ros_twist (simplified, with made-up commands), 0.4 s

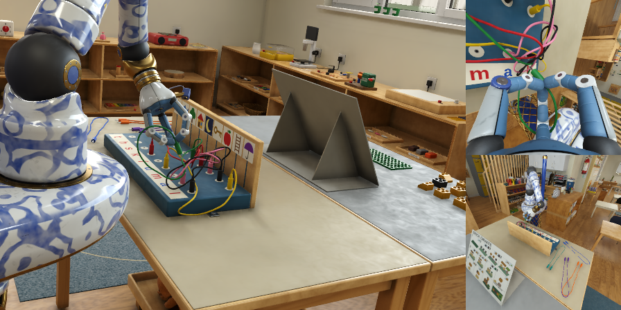R 437 88 889, 3 -67 -74, -61 -60 52, 2, tips 0 -7 130, 9 3 133, -8 3 133. Base. Camera -364 -764 1244, 73 62 -30, 67 -73 12

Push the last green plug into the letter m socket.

twist: {linear: {x: 0.091, y: 0.087, z: -0.025}, angular: {x: -0.13, y: 0.63, z: 0.85}}
gripper: {position: 0.000}
thumb: {thumb_x: 0.000, thumb_y: 0.000, thumb_z: 0.000}
index: {index_x: 0.000, index_y: 0.000, index_z: 0.000}
middle: {middle_x: 0.000, middle_y: 0.000, middle_z: 0.000}
cmd_vel: {linear: {x: 0.000, y: 0.000}, angular: {z: 0.000}}
